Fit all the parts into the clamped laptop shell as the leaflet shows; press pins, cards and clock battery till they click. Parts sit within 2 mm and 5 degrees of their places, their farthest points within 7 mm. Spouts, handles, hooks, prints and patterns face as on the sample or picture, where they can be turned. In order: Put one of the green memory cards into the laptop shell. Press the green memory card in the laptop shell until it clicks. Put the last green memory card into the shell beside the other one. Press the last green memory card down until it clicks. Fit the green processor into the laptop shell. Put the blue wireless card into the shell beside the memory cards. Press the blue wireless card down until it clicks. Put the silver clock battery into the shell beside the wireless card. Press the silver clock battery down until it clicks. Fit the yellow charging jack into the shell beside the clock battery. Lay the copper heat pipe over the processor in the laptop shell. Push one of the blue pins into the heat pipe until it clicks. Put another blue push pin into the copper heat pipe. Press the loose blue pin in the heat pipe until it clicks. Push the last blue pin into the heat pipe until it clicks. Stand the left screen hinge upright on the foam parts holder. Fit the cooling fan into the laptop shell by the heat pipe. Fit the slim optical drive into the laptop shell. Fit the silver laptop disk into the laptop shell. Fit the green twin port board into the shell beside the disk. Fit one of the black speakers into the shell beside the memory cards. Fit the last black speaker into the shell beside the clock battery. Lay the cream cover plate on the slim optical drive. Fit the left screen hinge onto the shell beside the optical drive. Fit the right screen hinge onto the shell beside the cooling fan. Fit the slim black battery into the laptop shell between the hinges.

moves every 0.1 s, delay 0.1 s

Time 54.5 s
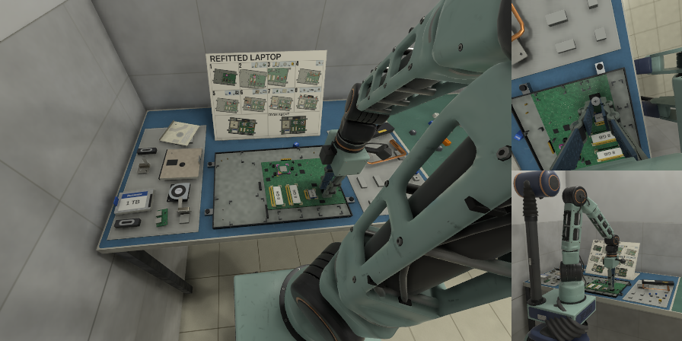C552 R552631333500600500510500400018e536502268 E494552

R500502501
R500503501
R500503500499501499500
R500503500499501500510
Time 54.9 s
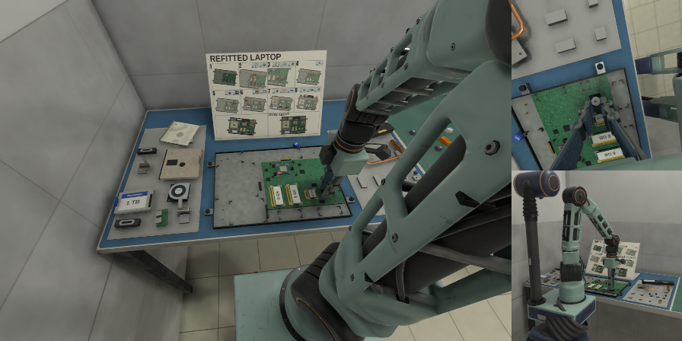C552 R552632333500600500509500400018e534503270 E494552

R500502500500500500505
hold
R500500500
hold
